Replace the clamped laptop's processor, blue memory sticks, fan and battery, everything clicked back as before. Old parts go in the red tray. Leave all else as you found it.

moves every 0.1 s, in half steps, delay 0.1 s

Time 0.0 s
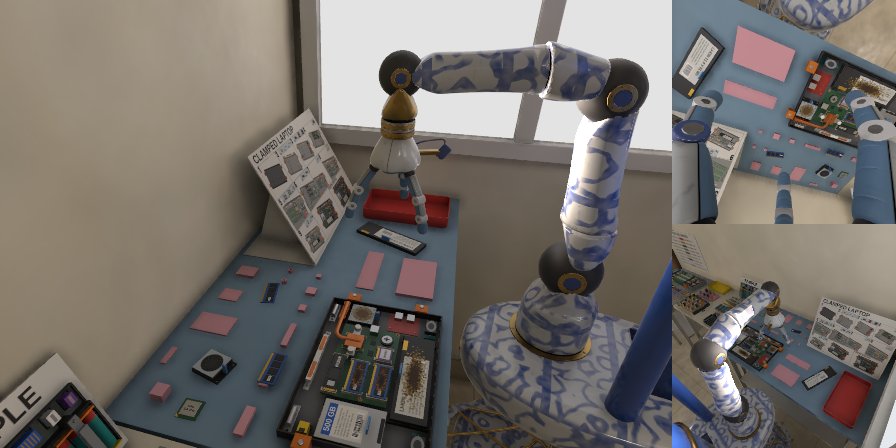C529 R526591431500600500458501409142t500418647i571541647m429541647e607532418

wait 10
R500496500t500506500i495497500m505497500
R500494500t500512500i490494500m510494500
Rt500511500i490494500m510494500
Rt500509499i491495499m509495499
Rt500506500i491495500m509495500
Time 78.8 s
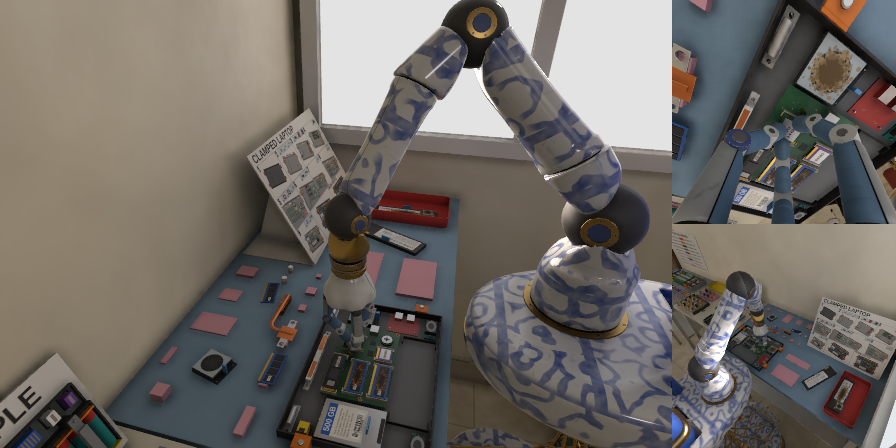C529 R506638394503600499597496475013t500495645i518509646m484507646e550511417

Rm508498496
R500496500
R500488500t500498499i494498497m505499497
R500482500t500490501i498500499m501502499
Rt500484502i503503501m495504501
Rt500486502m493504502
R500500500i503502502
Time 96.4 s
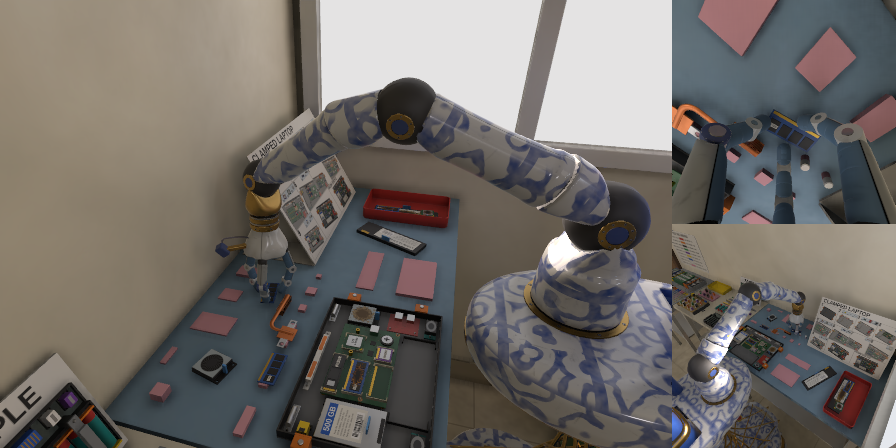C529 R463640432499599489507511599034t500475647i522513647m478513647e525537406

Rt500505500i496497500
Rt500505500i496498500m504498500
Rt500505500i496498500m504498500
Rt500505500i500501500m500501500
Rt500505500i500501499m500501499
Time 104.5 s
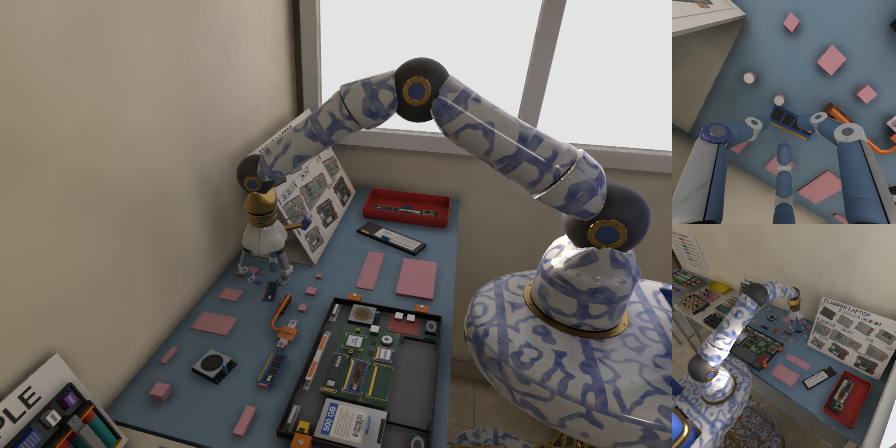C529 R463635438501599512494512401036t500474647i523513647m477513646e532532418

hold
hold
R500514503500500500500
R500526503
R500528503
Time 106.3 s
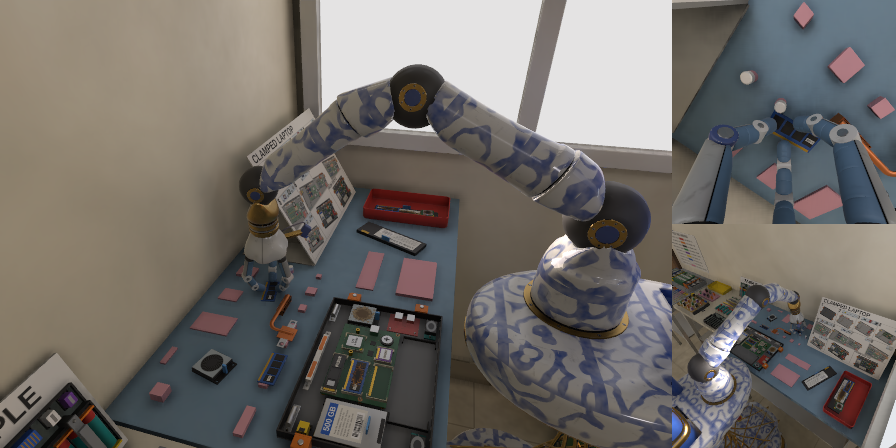C529 R463640438500599512495512401023t500483646i519510647m482510647e531534418

Rt500504500
Rt500504500
Rt500504500
Rt500504500
Rt500504500
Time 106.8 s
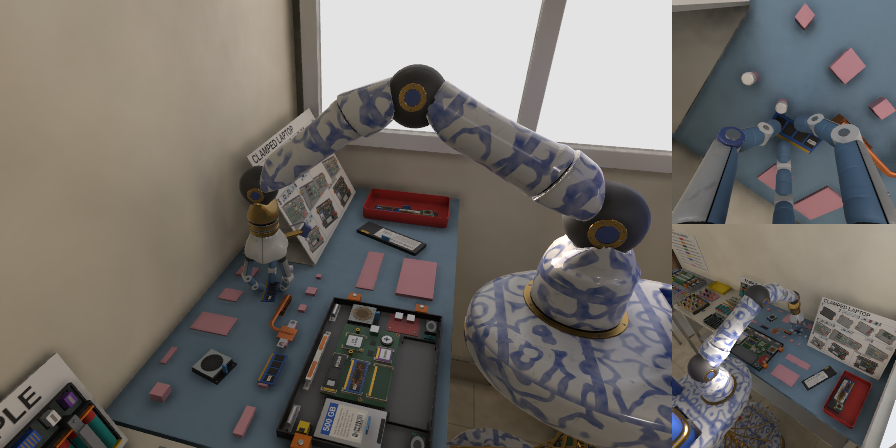C529 R464640439500599512495512401022t500488646i519511646m481511646e531534418

Rt500505500
Rt500505500
Rt500505500
Rt500503498i496498498m505497498
Rt500505497i491495497m509495497
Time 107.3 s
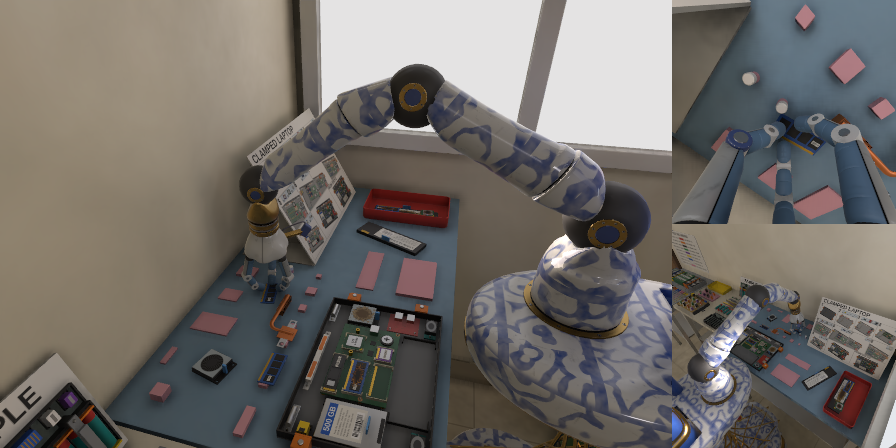C529 R464640439500599513495513401017t500494647i519511646m481511646e531534418

Rt500504497m509495497
hold
hold
hold
hold
R500488500
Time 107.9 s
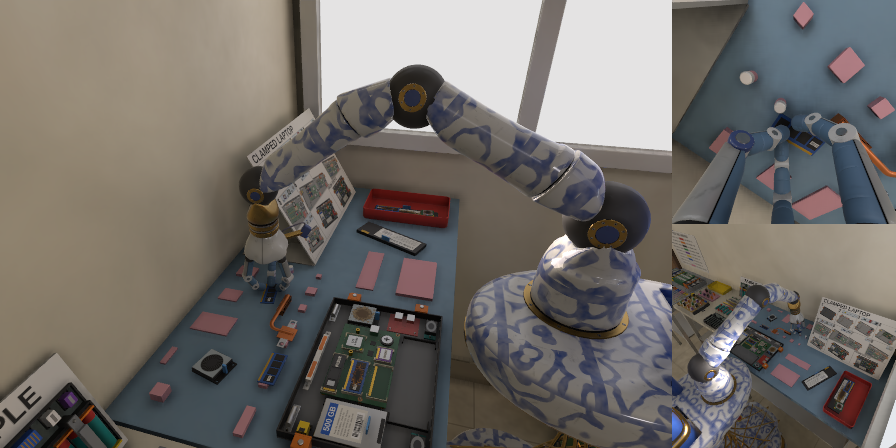C529 R464640438500599512495512401011t500499643i519508646m482507646e531534418

R500476500
R500480500
R500492500
hold
hold
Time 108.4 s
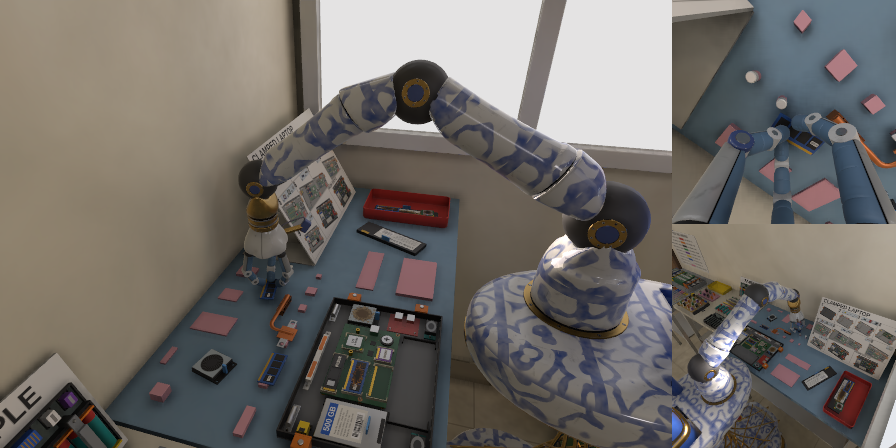C529 R464637438500599512495512401011t500499643i519508646m482507646e532532418

hold
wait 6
R505474496
R514452486500502500500
R535448461499506498500
R553456438499506498500
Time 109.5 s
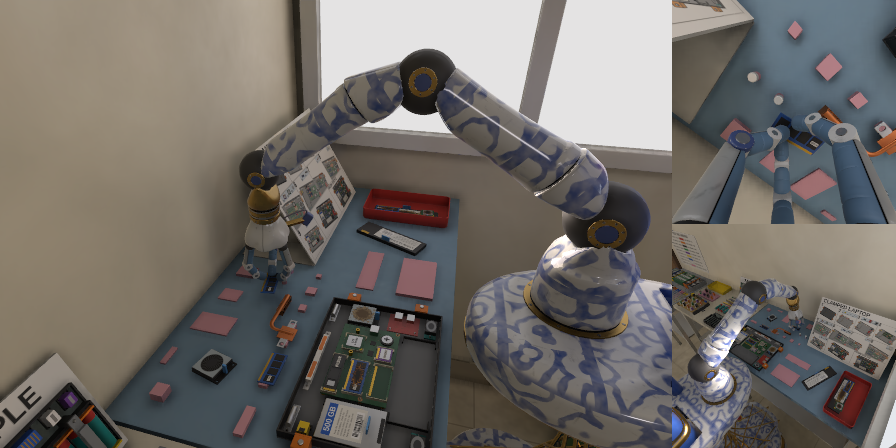C529 R467630434500599512494512401011t500499643i519508646m482507646e536525416

R566468425499506498500
R570480422497506500500
R572490420497506500500
R572494417499506498500
R572496417497506497500
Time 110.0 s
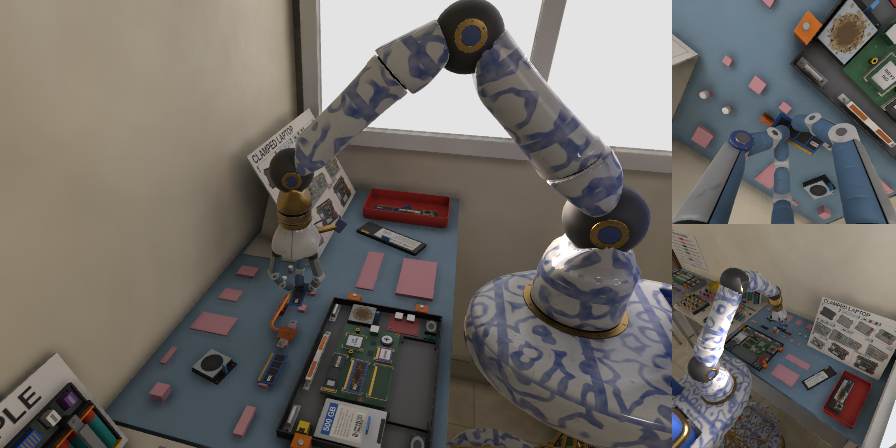C529 R485624414500599511488511401011t500499643i519508646m482507646e547509405

R570498419497506497500
R570502422499506498500
R570504422499506498500
R569506423497506497500
R567508424497506497500
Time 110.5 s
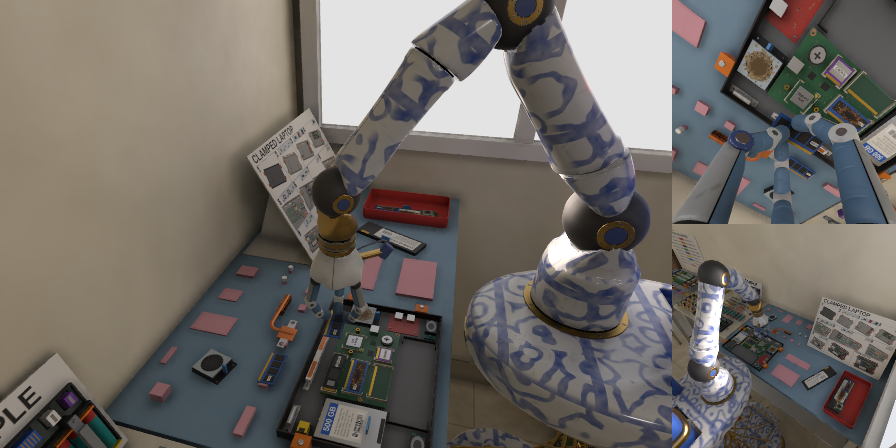C529 R504625393501599510483510402011t500499643i519508646m482507646e555501395

R564514427499506498500
R559522430499506498500
R550536444499506498500
R535542461497504500500
R519528479
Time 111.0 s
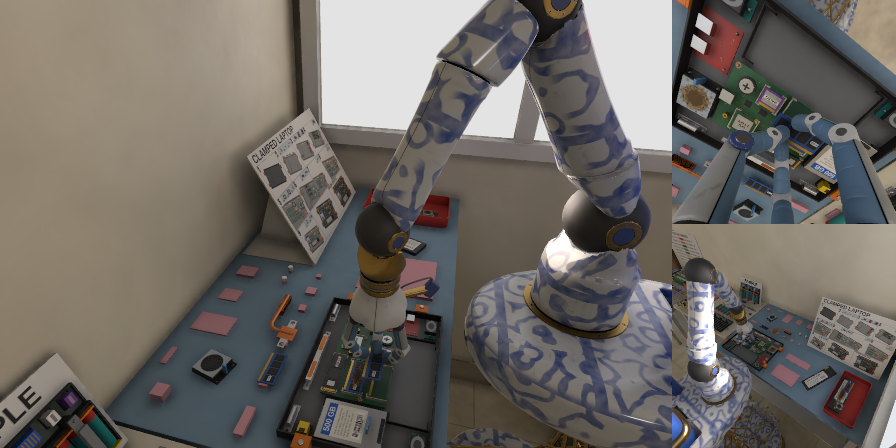C529 R518632377502600509478510403011t500499643i519508646m482507646e556500386

R506510492499502498500
hold
hold
hold
hold
hold
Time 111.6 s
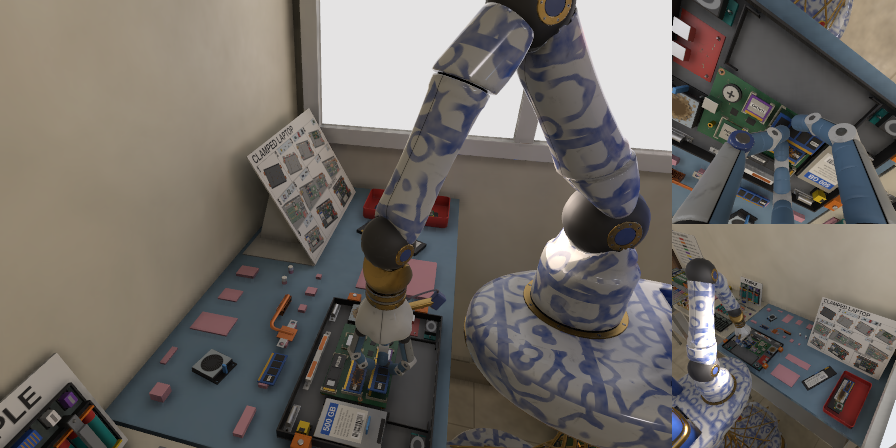C529 R519634376503600509477509403011t500499643i519508646m482507646e555501386

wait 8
R500508500
R500518500499500498500
R500520500
R500516500
R500508500
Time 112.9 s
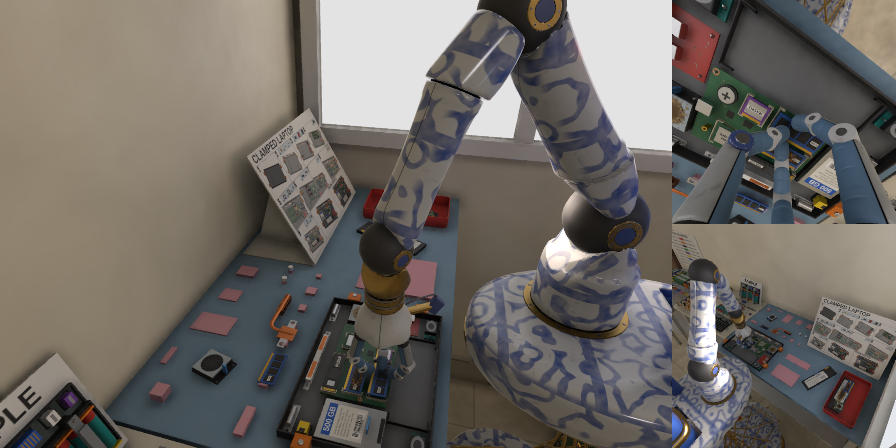C529 R519637376504600508477509403011t500499643i519508646m482507646e552503385

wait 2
Rt500498501i493499497m507500497
Rt500489503i496501499m503502499
Rt500480503i501504500m498505500
Rt500478504i502505501m496506501
Rt500480503i503505501m496506501
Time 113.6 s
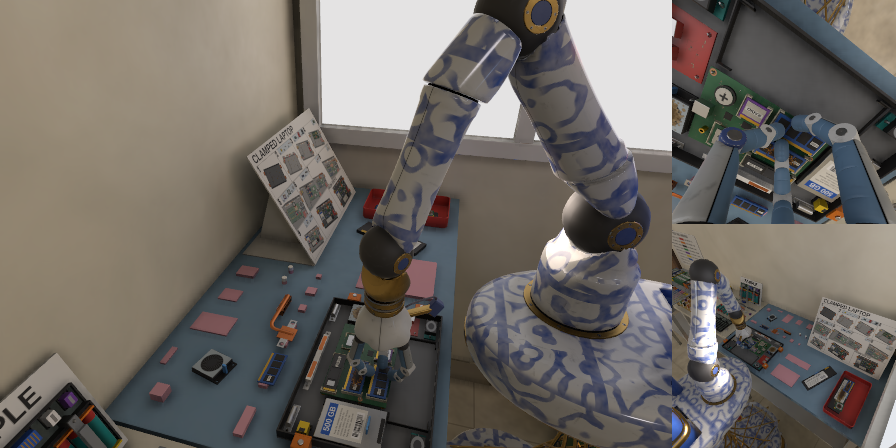C529 R519637376504600508477509403019t500488644i519508646m482508646e552503385

Rt500490501i503505501m496504501
Rt500498500m498503501
Ri502503500m498503501
Ri500501500m497503501
Rt500501500i499499500
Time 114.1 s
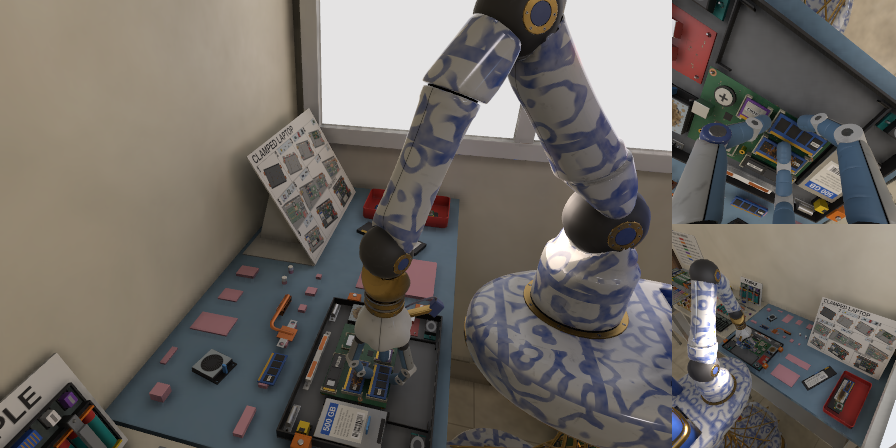C529 R519638376503600508477509403033t500475647i522514647m480512646e552503385

hold
hold
hold
R500490500m496503502
R500482500
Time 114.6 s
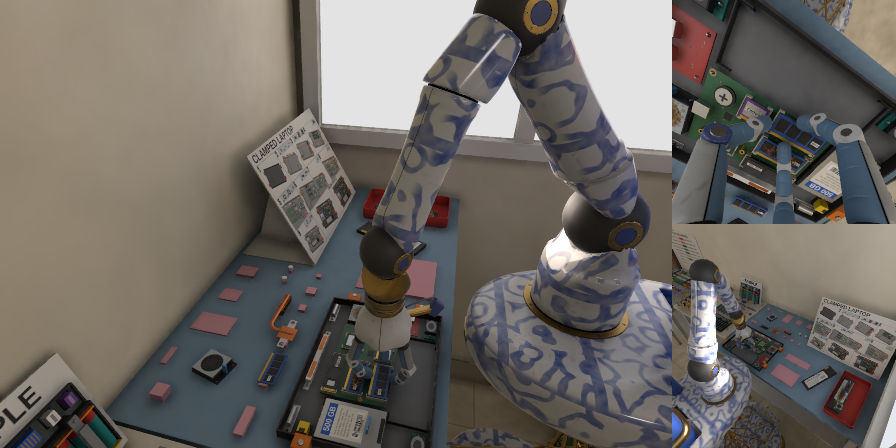C529 R519637376504600508477509403033t500476646i521513647m479512646e552503385

R501486502m499500501
Rm502499499
Rm502498499
hold
Rt500503500i497498500m503498500
R500500497t500505500i496497500m505497500
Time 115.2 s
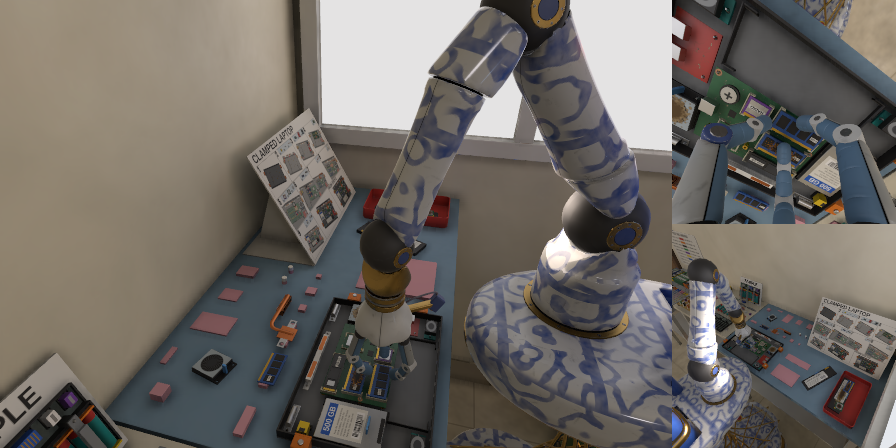C529 R519635376504600508477509403032t500476646i521512647m479512647e554502386

R498500494498500501500t500505500i495497500m505497500
R499500493496500501500t500505500i495497500m505497500
R501500494496500501500t500505500i495497500m505497500
R501500494497500503500t500505500i495497500m505497500
R499500493497500503500t500505500i495497499m505497499
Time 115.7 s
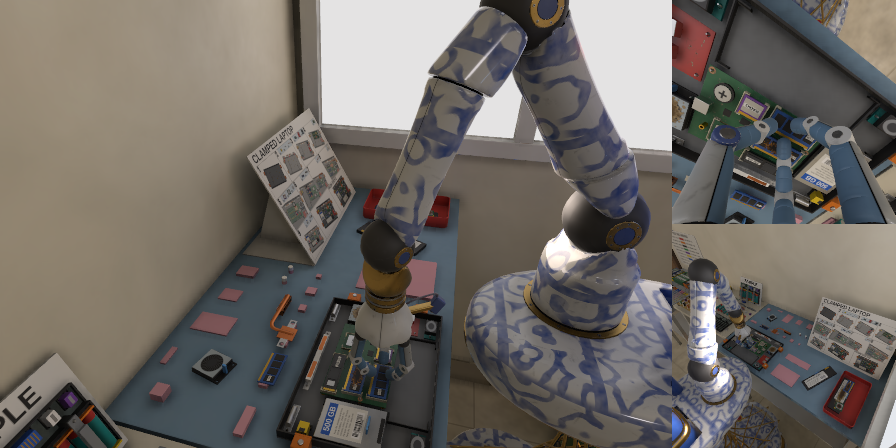C529 R519635374502600506477506403015t500485647i513508647m486508647e554501386

R499500493496500501500t500505500i495497499m505497499
R501500494496500501500t500505500i495497500m505497500
R501500494t500505500m504498500
R501500494497500503500t500505500i496497500m504498500
R501500494496500501500t500505500i495497500m505497500
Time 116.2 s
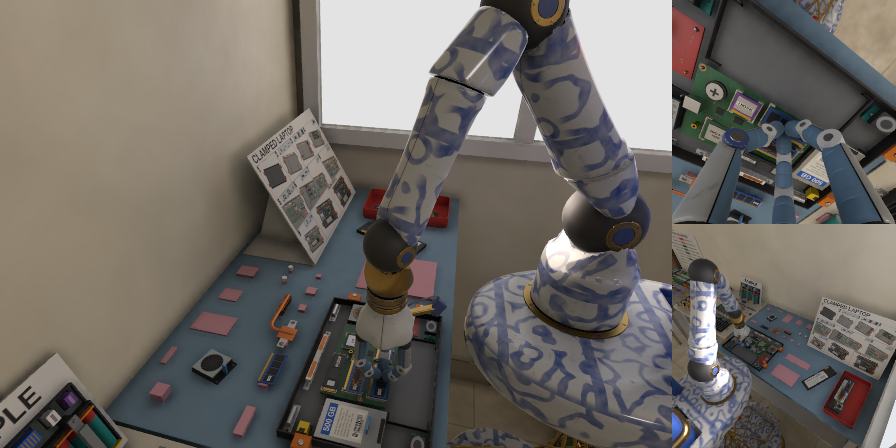C529 R519635373501600503477503403002t500492647i508505647m492505647e554501387

R501500494496500501500t500504498i494496497m506496497
R501502494t500505497i493496496m506496496
R501506494498500501500i493496496m507496496
R500512497
R500518500t500505498
